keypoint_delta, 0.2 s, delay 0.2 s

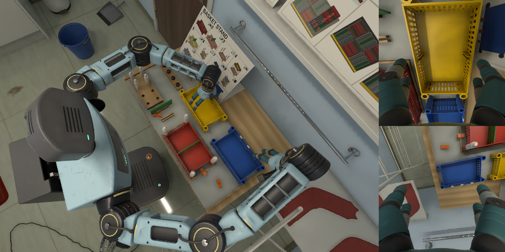R 301 697 67, 0 100 0, -39 0 92, 112, tips 19 -66 131, 19 66 131, -19 66 131, -19 -66 131. L 114 943 442, -2 100 -1, 88 2 48, 112, tips 18 66 131, 19 -66 131, -19 -66 131, -19 66 131. Base. Camera 1066, 4 95 31, 100 -4 0

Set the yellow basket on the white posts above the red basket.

R500500500500500500500500500i500500500m500500500 L499523500503496508507503499m500499500 B500500500
